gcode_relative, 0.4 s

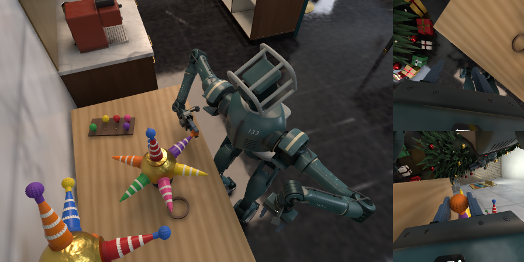R 179 -236 135, 26 97 1, -3 0 100, 39. L 334 337 270, 25 0 -97, 0 -100 0, 66. Base. Camera 764 387 1334, -40 -43 -81, -72 70 -1

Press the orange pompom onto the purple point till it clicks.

T1 G91 G1 X4.5 Y-0.1 Z0.3 A0.0 B0.0 C0.0 S34.9
M100 (base) -0.4 0.0 0.0
